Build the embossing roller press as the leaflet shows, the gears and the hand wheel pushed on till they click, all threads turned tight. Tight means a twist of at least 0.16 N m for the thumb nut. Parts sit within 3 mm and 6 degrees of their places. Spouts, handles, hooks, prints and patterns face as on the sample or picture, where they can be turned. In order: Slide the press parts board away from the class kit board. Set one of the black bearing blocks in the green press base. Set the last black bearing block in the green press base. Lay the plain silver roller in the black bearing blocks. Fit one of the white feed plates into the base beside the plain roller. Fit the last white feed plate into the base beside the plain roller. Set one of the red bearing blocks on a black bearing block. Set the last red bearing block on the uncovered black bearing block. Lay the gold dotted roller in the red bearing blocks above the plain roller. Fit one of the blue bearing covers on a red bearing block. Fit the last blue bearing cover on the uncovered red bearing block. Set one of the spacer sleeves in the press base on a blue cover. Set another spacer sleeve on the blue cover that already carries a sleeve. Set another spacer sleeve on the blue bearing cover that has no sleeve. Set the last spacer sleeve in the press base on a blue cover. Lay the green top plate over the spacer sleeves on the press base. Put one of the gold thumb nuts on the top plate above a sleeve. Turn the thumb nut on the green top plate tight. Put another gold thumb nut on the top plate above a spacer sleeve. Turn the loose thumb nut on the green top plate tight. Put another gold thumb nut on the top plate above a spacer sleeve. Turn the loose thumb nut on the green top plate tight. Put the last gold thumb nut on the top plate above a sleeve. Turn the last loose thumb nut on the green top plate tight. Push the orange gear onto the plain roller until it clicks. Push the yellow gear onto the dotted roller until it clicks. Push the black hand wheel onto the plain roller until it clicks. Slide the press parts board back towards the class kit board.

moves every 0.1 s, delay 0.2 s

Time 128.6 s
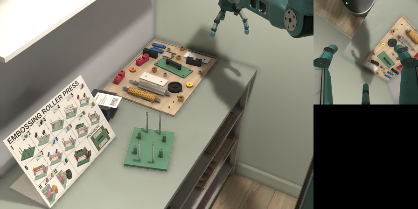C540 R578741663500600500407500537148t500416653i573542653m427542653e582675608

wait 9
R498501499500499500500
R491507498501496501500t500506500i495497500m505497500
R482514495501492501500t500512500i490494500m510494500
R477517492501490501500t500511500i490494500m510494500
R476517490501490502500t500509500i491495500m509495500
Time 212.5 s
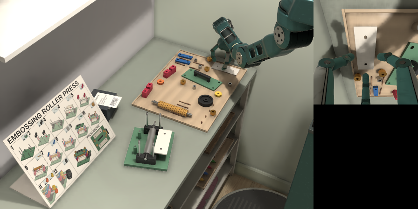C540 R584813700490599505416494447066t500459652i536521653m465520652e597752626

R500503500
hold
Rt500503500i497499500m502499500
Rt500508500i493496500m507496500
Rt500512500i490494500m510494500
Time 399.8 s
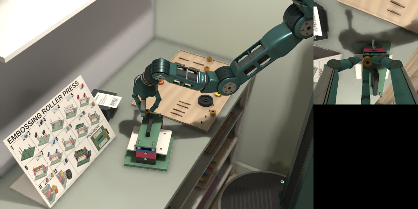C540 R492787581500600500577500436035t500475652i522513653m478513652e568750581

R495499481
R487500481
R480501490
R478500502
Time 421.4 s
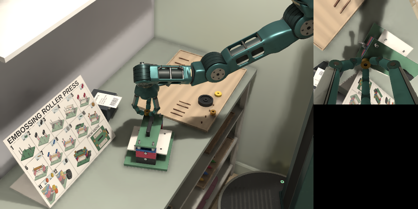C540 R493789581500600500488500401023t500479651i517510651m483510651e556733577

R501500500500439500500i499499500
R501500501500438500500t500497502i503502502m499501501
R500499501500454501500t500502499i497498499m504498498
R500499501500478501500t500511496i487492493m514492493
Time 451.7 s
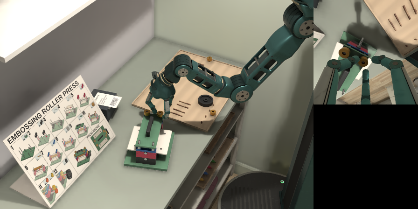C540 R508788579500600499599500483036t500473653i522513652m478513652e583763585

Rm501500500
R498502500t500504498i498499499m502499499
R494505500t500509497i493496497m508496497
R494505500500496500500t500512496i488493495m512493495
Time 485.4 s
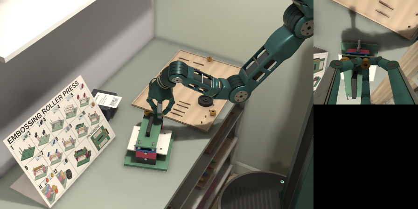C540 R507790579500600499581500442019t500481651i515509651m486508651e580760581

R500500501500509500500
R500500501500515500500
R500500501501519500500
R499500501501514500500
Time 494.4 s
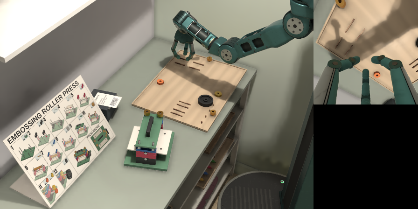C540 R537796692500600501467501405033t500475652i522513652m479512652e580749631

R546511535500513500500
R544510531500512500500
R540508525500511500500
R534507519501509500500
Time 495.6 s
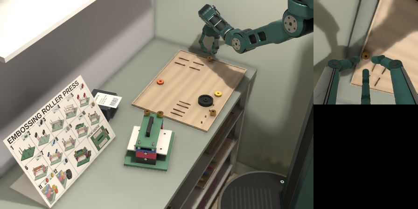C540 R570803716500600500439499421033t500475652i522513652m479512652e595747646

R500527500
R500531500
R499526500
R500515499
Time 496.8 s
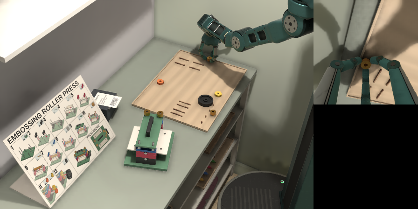C540 R570816716500600500439500421025t500480652i518510653m482511652e594746647

Rt500504498i495497497m505497497
Rt500507496i491495494m509495495
Ri491495495
hold
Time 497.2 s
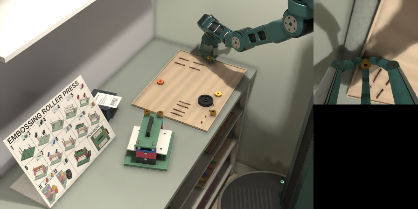C540 R570816716500600500439500421021t500481652i516509652m483510652e594746647

R500499500
R500497500
R500493500
R500490500
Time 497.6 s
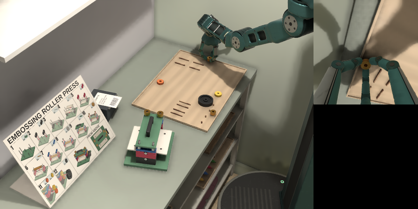C540 R570816716500600500439500421020t500482652i516509652m484509652e594746647

R500487500
R500486500
R500486500
R500491499
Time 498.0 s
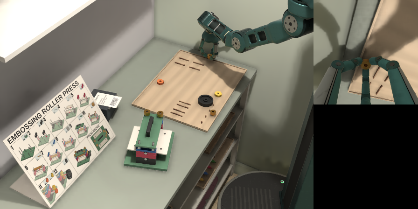C540 R570811716500600500439500421020t500482652i516509652m484509652e594747647

Rt500507497i491495496m509494496
hold
hold
R496488498500498500500
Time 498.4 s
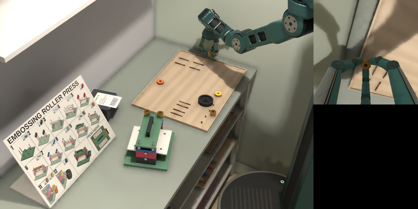C540 R570808716500600500439500421020t500482652i516509652m484509652e594747646

R491477494499497501500
R479475482496492504500
R468478471493487506500
R461479463493483506500
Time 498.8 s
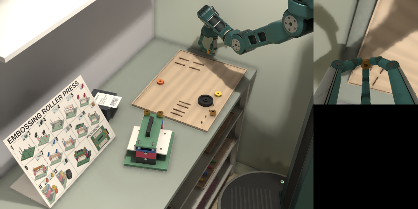C540 R567802714499600499441498419020t500482652i516509652m484509652e594748646

R461479460493482506500
R462480457494480506500
R464480455495479506500
R466482453497479505500
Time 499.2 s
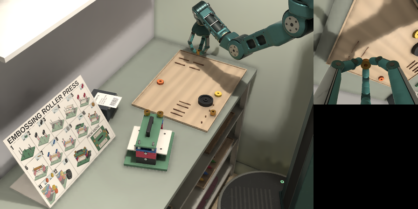C540 R554795700492599489460487409020t500482652i516509652m484509652e591750640

R467483452498479505500
R467487450500480504500
R467489449503481504500
R465493449506483504500
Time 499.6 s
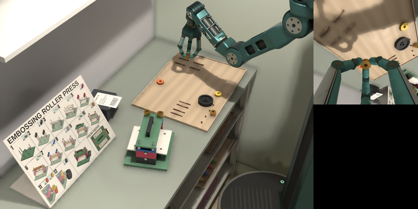C540 R538786678490598481494481402020t500482652i516509652m484509652e587754632

R464495450508485505500
R464493450509485505500
R466489451508484506500
R468484451507483506500
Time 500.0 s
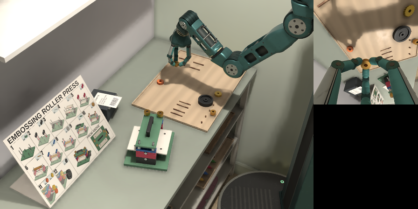C540 R525784659488598487516489402020t500482652i516509652m484509652e584758619

R471482451505483506500
R473479449504482506500
R475477449504482506500
R478475448504481506500
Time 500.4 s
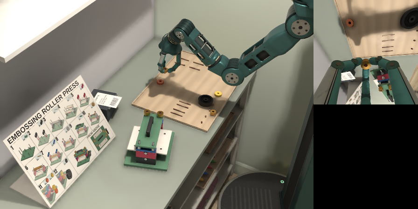C540 R512778638482598494540502408020t500482652i516509652m484509652e580759608

R480476448504480505500
R482480446503480503500
R483486443503479501500
R485494441503478500500
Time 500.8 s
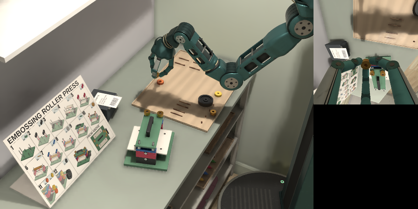C540 R502767613476597494566512426020t500482652i516509652m484509652e576758599

R487500440504478499500
R489505440504478497500
R492509441504479496500t500505498i494496497m505496497
R495513441504479495500i494495497m506496497
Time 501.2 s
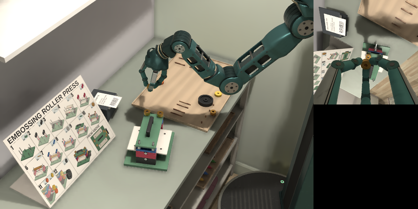C540 R496765588479597492585515450020t500482652i516509652m484509652e573756589

R498517442504479494500i494496497m505496497
R501520443504480494500i493495497m507495497
R504522445504481494500t500507497i492494496m508494496
R507521452504483495500i491494496m509494496
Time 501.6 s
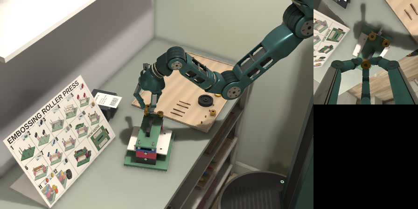C540 R495771563489599494597509480021t500482652i516509652m484509652e572753578

R508519460503485495500i491494496m509494496
R508517469502488496500i491494496m509494496
R507513477502491497500i492494496m508494496
R504507487t500506498i493495497m506495497
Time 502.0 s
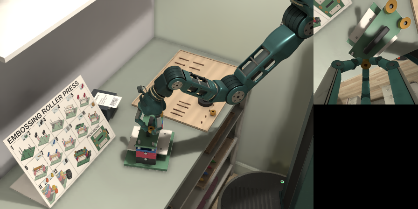C540 R499780544498600499600502504020t500482652i516509652m484509652e572751569

Rt500505498i495496497m505496497
Ri495496497m505496497
Ri494495497m505496497
Ri494495497m506495497
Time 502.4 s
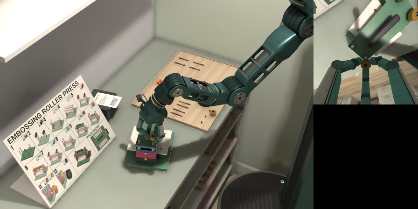C540 R500782539500600500600500509021t500482652i516509652m484509652e573751566

Ri494495497m506495497
R501501500i494495497m505495497
R501504499499500500500i494495497m505495497
R500505499i494495497m505495497
R500506500499500499500i494495497m505495497
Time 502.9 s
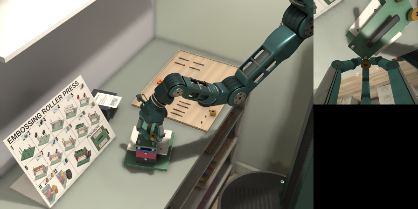C540 R500782540500600500600500509021t500482652i516509652m484509652e573751566

R500506500i494495497m505495497
R500506500500500500500i494495497m505495497
R500505500i494495497m505495497
R500505500i494495497m505495498
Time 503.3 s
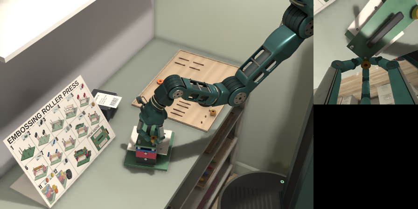C540 R500785539501600499600499509021t500482652i516509652m484509652e574751567

R500506500i494495497m505495498
R500506500i494495497m505495497
R500505500i495495497m506495497
Ri495495497m505495497
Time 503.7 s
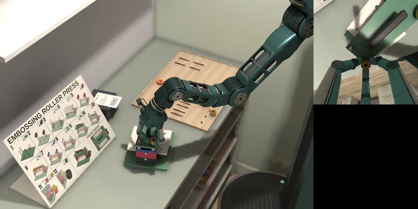C540 R500788539500600499600500509021t500482652i516509652m484510652e574752567

Ri494495497m506495497
Rt500506498i493494497m506495497
Ri493494497m506495497
Rt500504498i496497498m504497498
Rt500501500i499499500m501499500
Rt500499500i501500500m499500500
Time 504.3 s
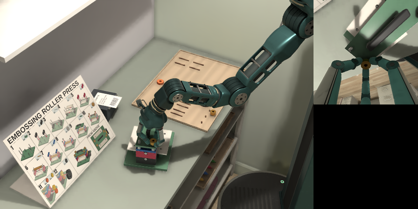C540 R500789539500600499600500509022t500481652i517510652m483510652e575752567

Rt500498500i501501500m499501500
Rt500498500i502501500m498501500
Rt500497500i502501500m497502500
R500500500t500496500i504502500m497502500
Rm497502500
hold
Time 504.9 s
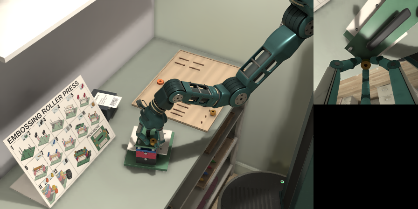C540 R500789539500600499600500509027t500478652i519511652m481511652e575752567

Rt500499500
R500499500t500499500m499501500
R500497500501500500500
R501495501
R505496501i501500500
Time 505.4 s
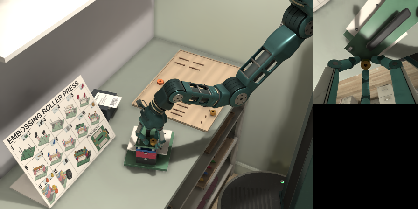C540 R500789539500600499600500509033t500475652i522512652m479512652e575752567

R508498504
R510499511
R513500515
R518500512
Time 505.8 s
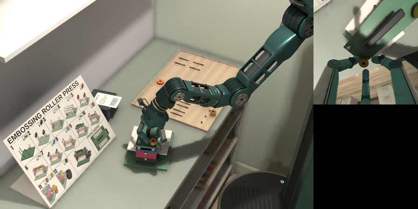C540 R502787540500600500600500509034t500474652i522513652m478513652e576753567

R521500502t500504499
R520500490t500505498
R512500481t500504499
R501500476500499500500
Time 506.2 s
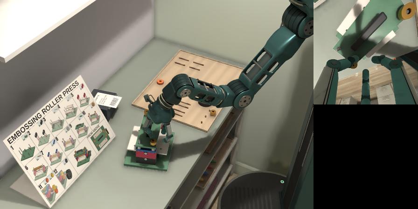C540 R508787545500600500600500509036t500472653i522513652m478513652e580758570

R491500481t500499500
R483501489
R479500500t500497501
R481500511t500496502
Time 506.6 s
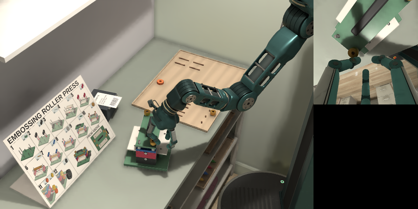C540 R510787537500600500600500510033t500477652i522513652m478513652e581757566

R488500519t500495502
R499501524
R509501522
R518501513t500502499
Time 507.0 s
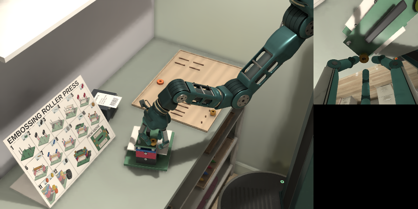C540 R503787538500600500599500510036t500472653i522513652m478513652e576753567

R522500502t500504499
R519500490
R511500481t500504499
R501500476
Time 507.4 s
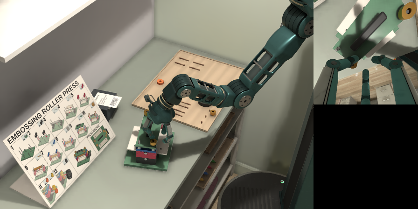C540 R508787545500600500600500509037t500471653i522513652m478513652e580758570

R490500480
R482500488
R479500499t500497501
R481500511t500496501
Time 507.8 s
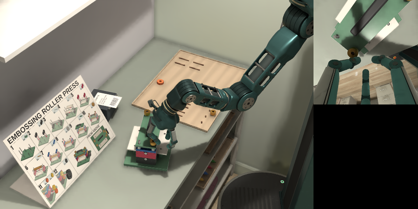C540 R510788537500600500600500510032t500478651i522513652m478513652e581757567

R486501516t500495501
R494501513t500496501
R499501506
Rt500500501
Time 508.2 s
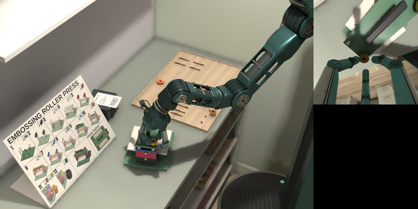C540 R502787538500600500600500510035t500474652i522513652m478513652e576753567

Rt500501500
Rt500502500
R501500500t500502499
R504500507t500502499
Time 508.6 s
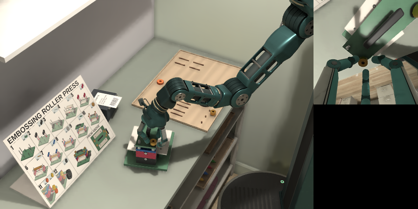C540 R502788540500600500600500510036t500472653i522513652m478513652e576753567

R508500515t500502499
R514500515t500504499
R520500508
R521500495t500505499
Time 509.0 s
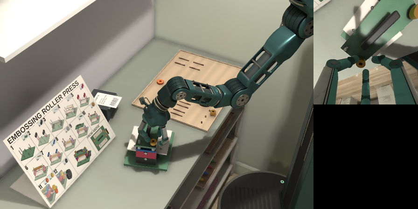C540 R503787542500600500600500510037t500471653i522513652m478513652e577755569

R517500485
R506500479
R495500478t500499500
R486500485t500498500
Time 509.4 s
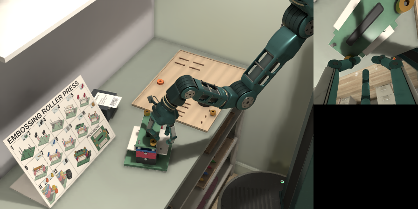C540 R511788542500600500600500509033t500476652i522513652m478513652e582759569

R480500494t500497501
R480500506t500497501
R483500515
R493501522t500496501
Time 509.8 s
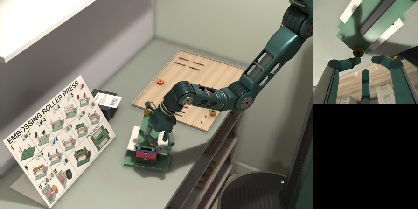C540 R508788536501600500600499510033t500477651i522513652m478513652e579755565

R504502524
R514501518t500501500
R521501508
R521500495t500503499
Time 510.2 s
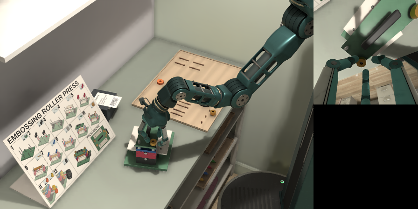C540 R503788542500600500600500510037t500471653i522513652m478513652e577755569

R517500485t500504499
R507499477t500503499
R497497474t500501500
R486497481t500500501
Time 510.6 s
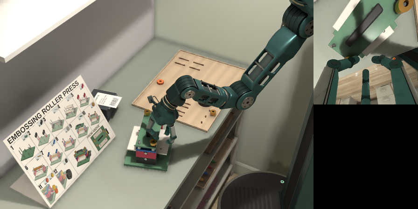C540 R510788544500600500600500509035t500473653i522513652m478513652e582759570

R477499492t500499500
R478501506t500499500
R484502517
R492502516
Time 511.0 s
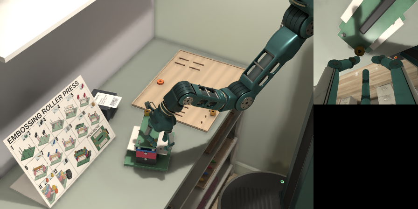C540 R507787535500600500600500510034t500475653i522513652m478513652e578754565

hold
hold
R501500500
Ri499499500m501500500
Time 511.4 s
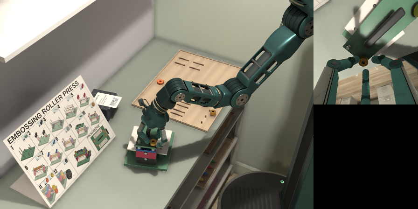C540 R502788539500600500600500510035t500473653i522513652m478513652e576753567

R497503500t500503499i497498499m502499499
R494506500t500507497i492495496m508496497
R494505500500496500500t500511496i488493494m512493495
R497502500500491500500t500512495i486492493m514492493
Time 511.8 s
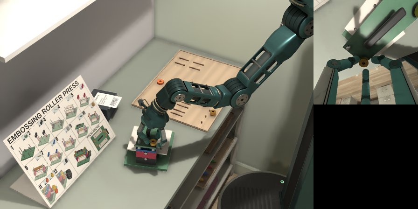C540 R501789540500600500600500510032t500474652i521512652m479512652e576753567

R499500500500492500500t500509497m511494495
R499499500500499501500i489494495m511494495
R499500500500518500500
R500500500500539500500
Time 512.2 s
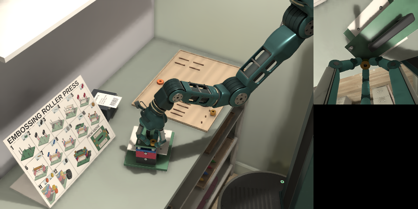C540 R500790539501600500598499518020t500481650i515509649m484509650e575753568

R500500500500551500500
R499500500500553500500
R499500500500553500500
R499500500501552500500t500507497i491495496m510495495
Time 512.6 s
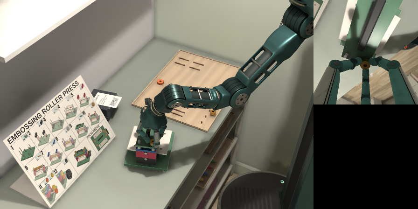C540 R500790539501600499593499464020t500480650i515509650m484509650e574750564

R499500500501537500500t500503499i496498498m504498498
R499500500501517500500t500499500i499500500m501500500
R499500501500487500500t500499500
R500500501499462500500t500501500m501500500
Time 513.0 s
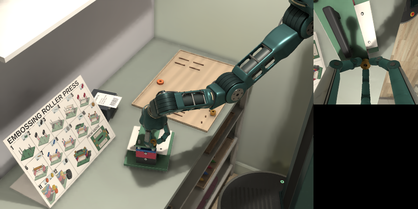C540 R500790539500600500556500417021t500480651i516509650m484509650e567739557

R500500501499448500500t500501500i498499499
R500500501500444500500t500497501i502501501m498501501
R500500500500444501500t500502500i496498499m504497499
R500500500499446501500t500507497i490494495m510494495
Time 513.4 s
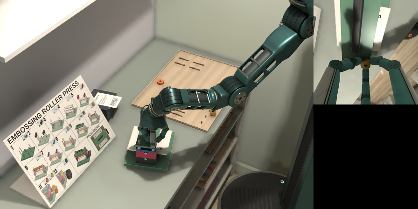C540 R500789539501600500590499457023t500480651i517510650m483510651e572747561

R499500500499464501500t500511496i486492493m514492493
R499500500499487500500i488493494
R499500500500515500500t500509496i487493494m513492493
R500500500500538500500
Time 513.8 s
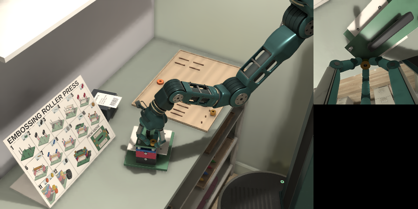C540 R500790539500600500599500517020t500481651i515509650m484509651e575753568

R500500500500551500500t500509496
R499500500500554500500
R499500500500554500500
R499500500500552500500t500508497i489494495m511493495
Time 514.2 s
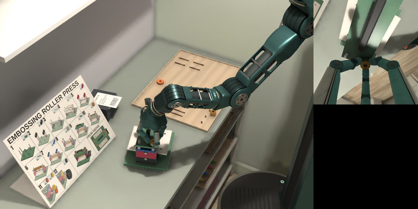C540 R500790539500600500596500473020t500481651i515509651m484509651e574750564

R499499500501537500500t500503499i495497498m505497498
R499499500501518500500t500499500i500500499m499500500
Rt500499500i501500500
R500500501
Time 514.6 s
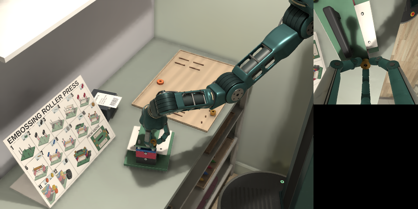C540 R500789539500600500555500417021t500480651i516509651m484509651e568740557

hold
hold
R500501500499478500500
R500501500499456500500i498499499
